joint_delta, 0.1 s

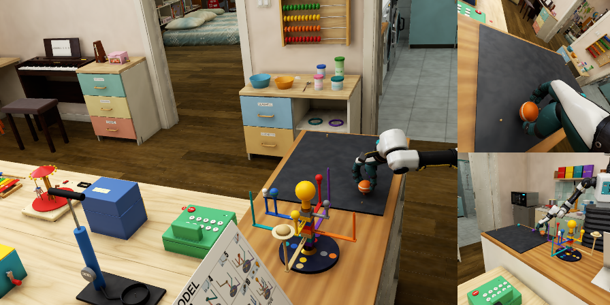R joints -7 36 105 0 -82 69, 373 -499 54, 0 0 -100, 50 -87 0, 48, tips 15 15 124, 24 77 125, 6 78 125, -9 40 66, -21 39 59. Torso joints 442. Base. Camera 612 786 894, 15 -87 -46, -99 -10 -13

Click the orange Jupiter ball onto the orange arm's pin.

R501493491492510499493t500504500i500497500m500495500r500500499l500500500 B500500500
